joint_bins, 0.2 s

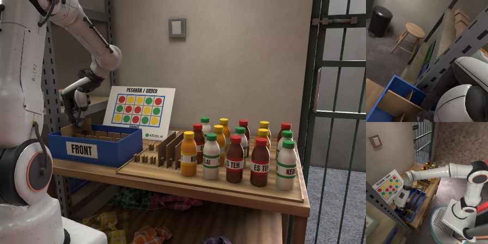R joints -21 14 100 25 72 -114, 504 332 119, -2 5 -100, -8 100 5, 0, tips 21 58 176, 23 77 178, 9 64 89, -15 61 80, -31 59 72. Torso joints 385. Camera -200 -496 379, 86 45 -25, 46 -89 0

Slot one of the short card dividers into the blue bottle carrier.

128 132 134 134 120 123 0 128 128 128 128 128 128 128 128 128 128 128 128 128 128 128 128
